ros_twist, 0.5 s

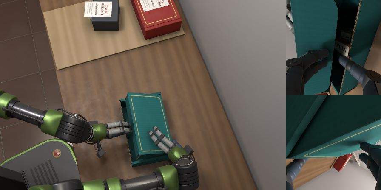R 621 -190 105, -3 83 -55, -52 46 72, 98, tips 0 -57 146, 12 58 146, -12 58 146. L 508 -104 110, 84 -21 -50, -48 12 -87, 20, tips 0 19 145, 12 -18 146, -12 -18 146. Base. Camera 433 -381 1208, 16 31 -94, 89 -46 0

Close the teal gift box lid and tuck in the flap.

right_twist: {linear: {x: 0.001, y: -0.001, z: -0.001}, angular: {x: 0.00, y: 0.00, z: 0.00}}
right_gripper: {position: 0.093}
right_thumb: {thumb_x: 0.000, thumb_y: -0.007, thumb_z: 0.000}
right_index: {index_x: 0.000, index_y: 0.000, index_z: 0.000}
right_middle: {middle_x: 0.000, middle_y: 0.000, middle_z: 0.000}
left_twist: {linear: {x: -0.002, y: 0.001, z: -0.004}, angular: {x: 0.03, y: 0.10, z: 0.00}}
left_gripper: {position: 0.020}
left_thumb: {thumb_x: 0.000, thumb_y: 0.000, thumb_z: 0.000}
left_index: {index_x: 0.000, index_y: 0.000, index_z: 0.000}
left_middle: {middle_x: 0.000, middle_y: 0.000, middle_z: 0.000}
cmd_vel: {linear: {x: 0.000, y: 0.000}, angular: {z: 0.000}}
